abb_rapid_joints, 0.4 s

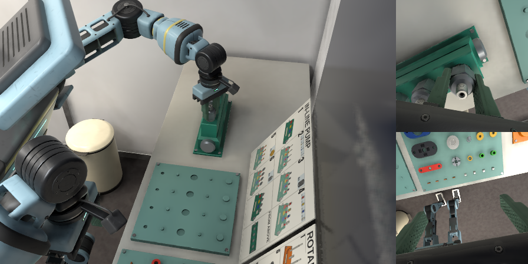R joints 151 52 -86 103 -61 114 -123, 423 -280 378, 0 0 -100, 0 -100 0, 110. L joints 136 56 -114 89 101 -82 -10, 545 384 133, 1 -1 -100, -64 -77 0, 33. Torso joints 403. Base. Camera 675 -589 982, -13 71 -69, 99 17 -1
T_ROB_R: MoveAbsJ [150.8,52.3,-86.3,102.7,-61.4,114.0,-122.6], vmax, fine, tool0;
T_ROB_R: g_MoveTo 110.0;
T_ROB_L: MoveAbsJ [136.3,56.3,-114.3,89.5,100.8,-81.5,-9.5], vmax, fine, tool0;
T_ROB_L: g_MoveTo 32.7;
Set_torso [402.8];
Set_base [0.0,0.0,0.0];

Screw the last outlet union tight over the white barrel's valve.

T_ROB_R: MoveAbsJ [150.8,52.2,-86.3,102.7,-61.4,114.0,-122.5], vmax, fine, tool0;
T_ROB_L: MoveAbsJ [134.7,56.4,-112.2,89.5,99.1,-83.0,-59.5], vmax, fine, tool0;
T_ROB_L: g_MoveTo 0.0;
Set_base [0.0,0.1,0.0];
